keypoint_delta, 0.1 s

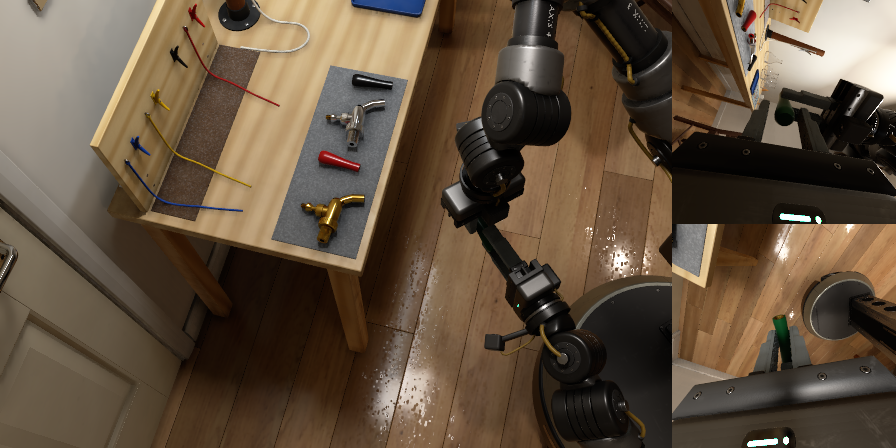R 131 1061 465, 2 100 -3, 89 -1 46, 17. L 149 1064 434, -48 2 88, -8 -100 -1, 40. Camera 1231, -8 91 40, 100 8 0

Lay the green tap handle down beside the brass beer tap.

R485501527515500508485501493 L500500500500500501500500501
